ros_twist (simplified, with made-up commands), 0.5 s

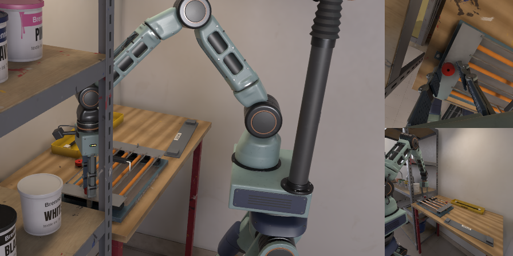R 500 146 67, 0 0 -100, 50 -86 0, 38. Base. Camera 124 1335 795, 7 -92 -39, -99 -11 7

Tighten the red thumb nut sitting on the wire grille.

twist: {linear: {x: 0.001, y: 0.002, z: 0.001}, angular: {x: 0.01, y: 0.01, z: 2.08}}
gripper: {position: 0.038}
cmd_vel: {linear: {x: 0.000, y: 0.000}, angular: {z: 0.000}}
